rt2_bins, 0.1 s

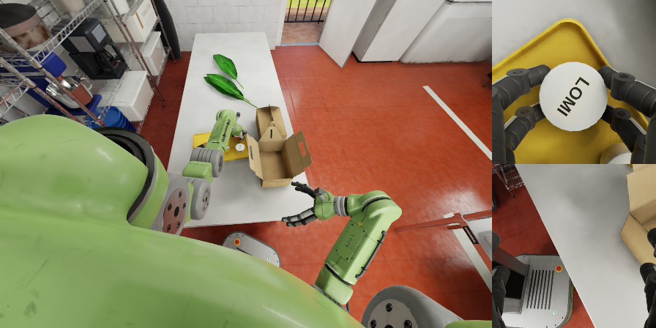R 322 -54 229, -10 76 -64, 99 7 -7, 126, tips 18 -74 147, 18 74 147, -18 74 147, -18 -74 147. L 667 356 33, 40 0 -92, 0 -100 0, 39, tips 18 27 146, 18 -28 146, -18 -27 146, -18 27 146. Base. Camera 93 29 836, 44 21 -87, 43 -90 0

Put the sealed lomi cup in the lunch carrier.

0 128 128 128 128 128 128 0 128 128 128 128 128 128 128 128 128 128 128 128 128 128 138 128 128 127 206 128 128 128 128 128 128 128 128 128 128 128 128 128 128 128
